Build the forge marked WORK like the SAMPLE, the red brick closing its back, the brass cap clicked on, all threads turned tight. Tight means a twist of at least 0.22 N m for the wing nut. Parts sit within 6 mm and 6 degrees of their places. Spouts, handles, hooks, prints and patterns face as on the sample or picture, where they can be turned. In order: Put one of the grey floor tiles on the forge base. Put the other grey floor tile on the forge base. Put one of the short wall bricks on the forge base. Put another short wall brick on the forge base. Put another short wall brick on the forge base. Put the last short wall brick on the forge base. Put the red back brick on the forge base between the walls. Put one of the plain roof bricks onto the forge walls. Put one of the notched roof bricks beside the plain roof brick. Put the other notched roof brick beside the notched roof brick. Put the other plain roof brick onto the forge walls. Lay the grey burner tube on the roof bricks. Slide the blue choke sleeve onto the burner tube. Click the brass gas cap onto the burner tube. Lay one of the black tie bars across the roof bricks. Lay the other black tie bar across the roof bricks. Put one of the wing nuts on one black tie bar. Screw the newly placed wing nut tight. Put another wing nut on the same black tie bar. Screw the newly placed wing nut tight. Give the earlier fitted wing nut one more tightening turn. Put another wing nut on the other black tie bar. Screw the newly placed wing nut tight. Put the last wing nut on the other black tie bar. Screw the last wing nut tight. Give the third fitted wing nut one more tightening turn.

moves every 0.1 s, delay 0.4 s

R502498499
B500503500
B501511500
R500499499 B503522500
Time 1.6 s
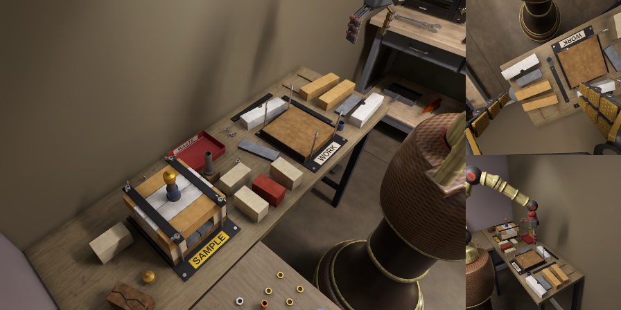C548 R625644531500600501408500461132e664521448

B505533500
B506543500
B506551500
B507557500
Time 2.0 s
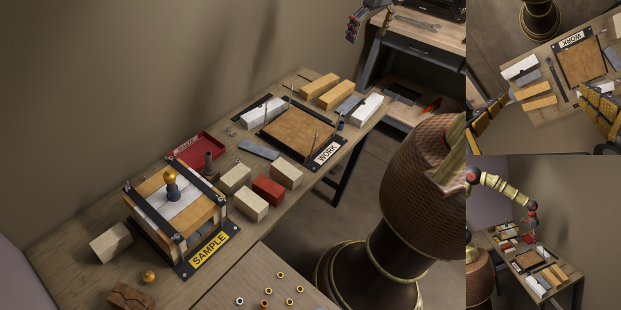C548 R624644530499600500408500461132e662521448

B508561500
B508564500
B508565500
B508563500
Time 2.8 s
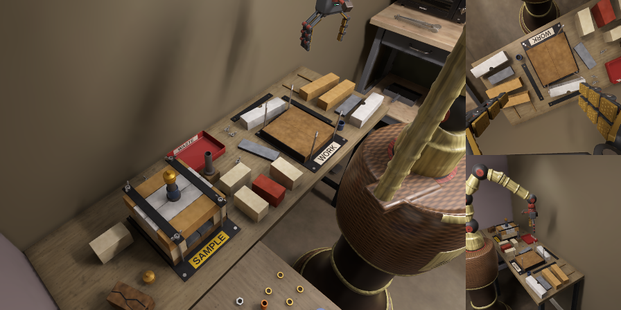C548 R579644518500600501408500461132e621521436

B503525500
B502514500
hold
hold
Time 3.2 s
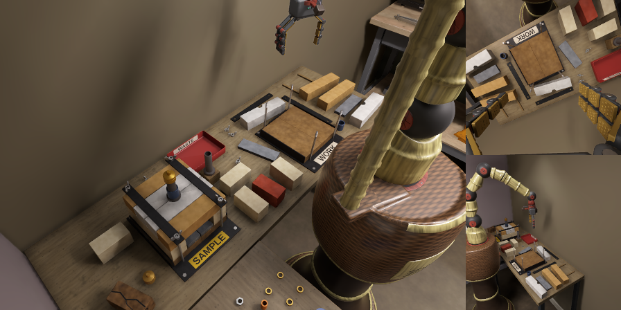C548 R559645512500600501408500461132e600521430

hold
hold
hold
hold
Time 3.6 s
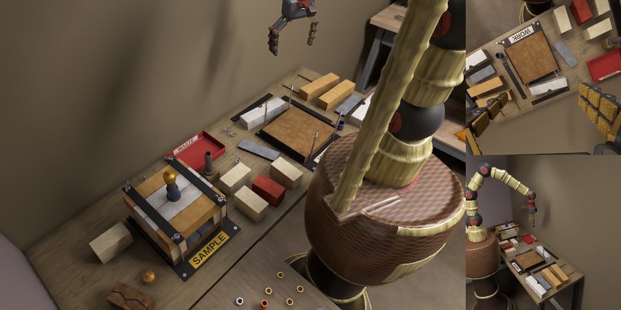C548 R554644511500600501408500461132e593521428

hold
hold
hold
R502500499
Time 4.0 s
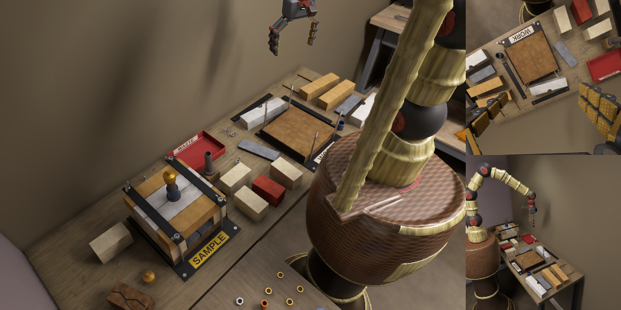C548 R554644511500600501408500461132e593521429

R501505499e498508504
R501511499e498515504
R502518499e498521504
R502523500e498523505
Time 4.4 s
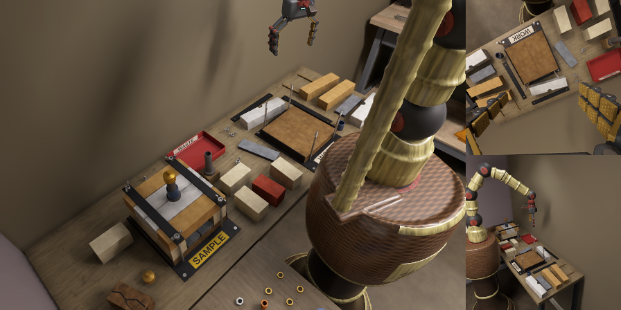C548 R554644511500600501408500461132e593521429

R502525499e497524506
R502522499e498523505
R501519499e498522504
R501518499e498522503
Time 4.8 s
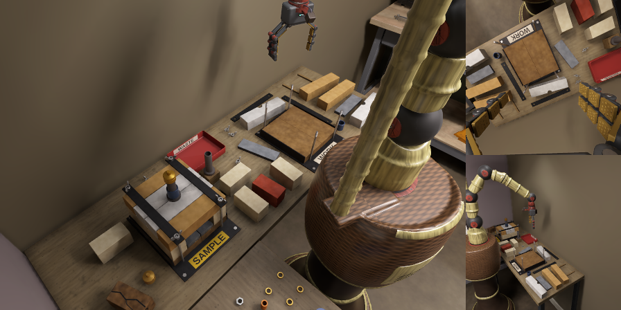C548 R554651511500600501408500461132e592525429

R502518499e498522503
R502519499e498522504
R502518499e498522504
R501518499e498522503
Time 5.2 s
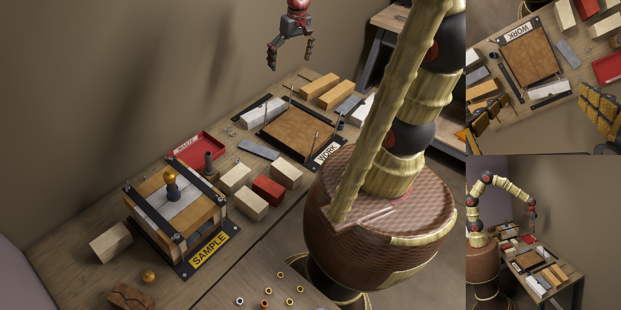C548 R554661511500600501408500461132e592534429

R501519499e498523504
R502520499e498523504
R502520500e498523504
R502519500e498523504
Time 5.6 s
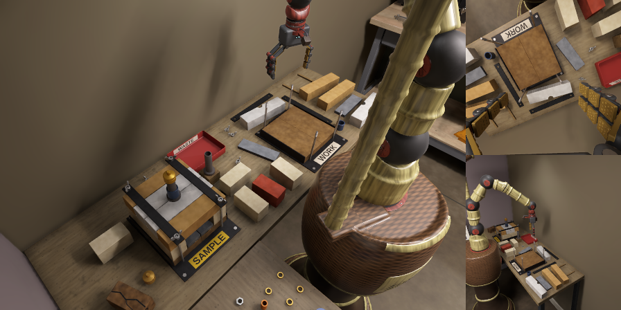C548 R554669510500600501408500461132e592543429

R501516499e499522502
R501510499e500518501
R501503499e499511501
R502499500
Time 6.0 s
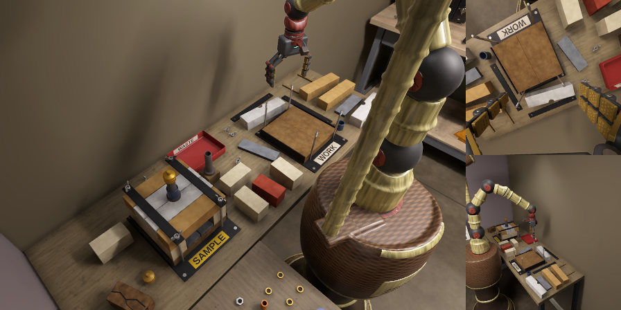C548 R554678511500600501408500461132e592552429

hold
hold
hold
R496509492500496500460
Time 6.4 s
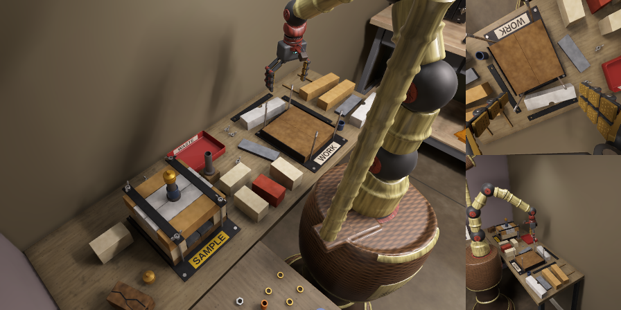C548 R554682510500600501408500461132e593558428

R490520485500491500460
R484531477500487500460
R481535474500484500500
R480539472500483501500
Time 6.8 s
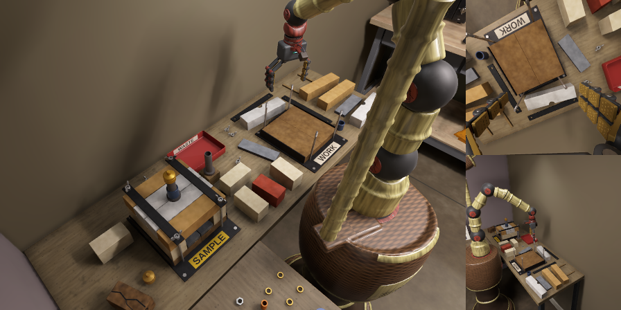C548 R554682511500600501408500461132e593558429

R479541471500482501460
R480542471500483501460
R480542472500483501460
R481541473500484501464
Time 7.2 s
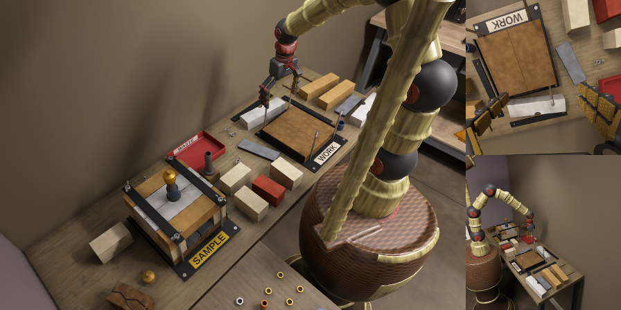C548 R547696501501600501417501444126e588561430

R482539475500484501500
R485535478500487501500
R488531482500489501500
R492526487500492501500
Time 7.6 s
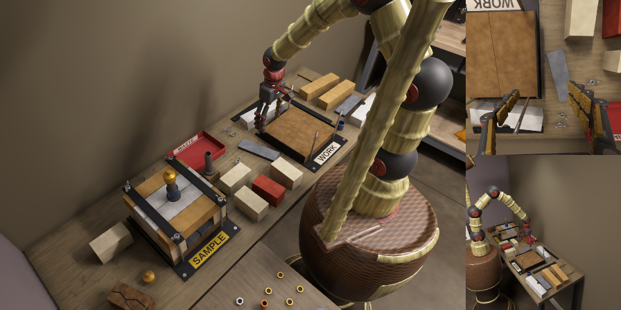C548 R537714490501600501434501425092e580566433

R495520492500495501500
R498511496
hold
hold
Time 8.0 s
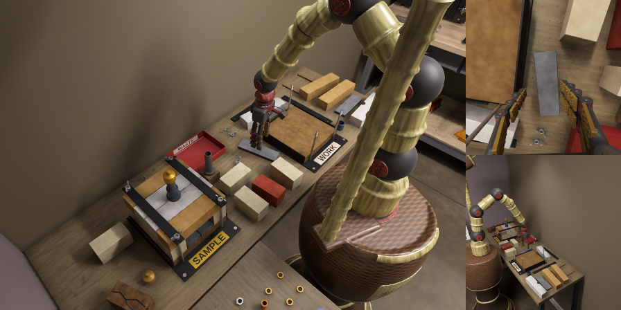C548 R531729481501600501449501414070e571572436

hold
hold
hold
R502497499
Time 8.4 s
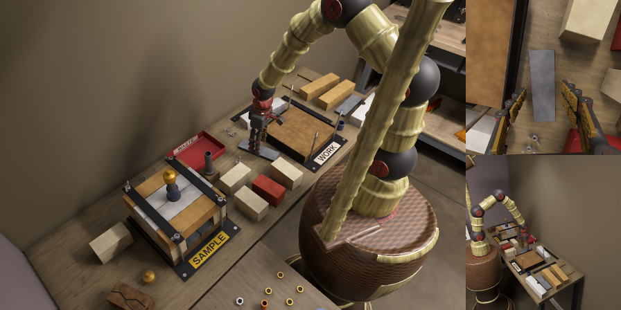C548 R529733480500600501451501413070e568576438

hold
hold
hold
hold
R500506501
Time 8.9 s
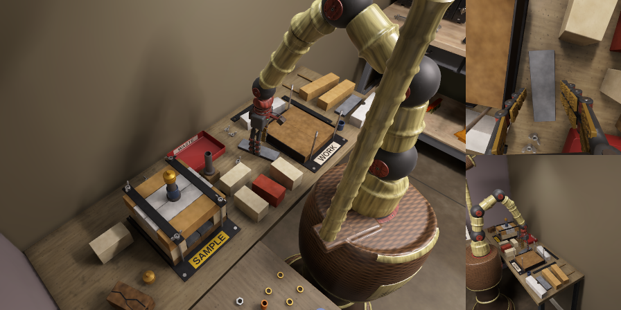C548 R530733480500600501451501413070e568575438

R499512502500500501500
R500514501
R500509501
R502505499
hold
